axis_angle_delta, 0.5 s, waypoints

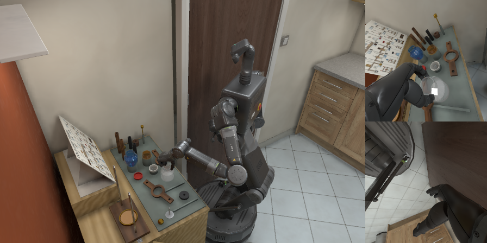R 91 -197 717, -81 -41 -42, 54 -26 -80, 96, tips 15 -12 123, 21 106 124, 4 106 125, -13 107 122, -28 104 102. L 225 434 932, 0 0 -100, -100 0 0, 45, tips 15 -17 124, 24 -77 125, 6 -77 125, -10 -41 57, -22 -41 51. Base. Camera -422 1314 2055, 42 -68 -59, -85 -53 0

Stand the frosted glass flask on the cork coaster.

right position: 0.0 0.0 0.0
left position: -0.3 11.1 0.5; rotation: 0.01 0.02 1.00 16.9; gripper: 2.9; thumb: 0.1 -2.2 -0.5; index: -0.1 1.3 -0.2; middle: 0.0 1.1 -0.3; ring: 0.0 -0.2 -0.1; little: 0.0 0.0 0.0
